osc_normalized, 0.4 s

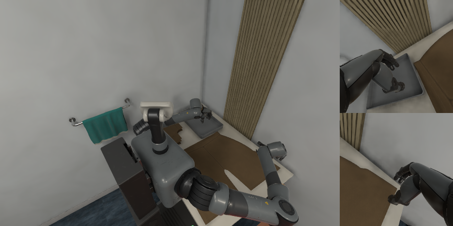R 692 -256 106, -2 0 -100, 100 -4 -2, 50, tips 17 14 124, 27 80 125, 6 81 125, -16 80 121. L 576 224 179, 0 0 -100, -100 -6 0, 50, tips 17 -13 123, 27 -80 125, 6 -80 125, -16 -80 121. Base. Camera -132 -390 1034, 41 65 -64, 81 -59 -8

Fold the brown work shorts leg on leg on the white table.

[0.064, -0.013, -0.119, 0.000, -0.010, 0.015, -0.04, 0.000, 0.000, 0.000, 0.000, 0.000, 0.000, 0.000, 0.000, 0.000, 0.000, 0.000, 0.000, 0.224, -0.284, -0.252, -0.005, 0.009, 0.024, -0.05, 0.000, 0.000, 0.000, 0.000, 0.000, 0.000, 0.000, 0.000, 0.000, 0.000, 0.000, 0.000, 0.000, 0.000, 0.000]
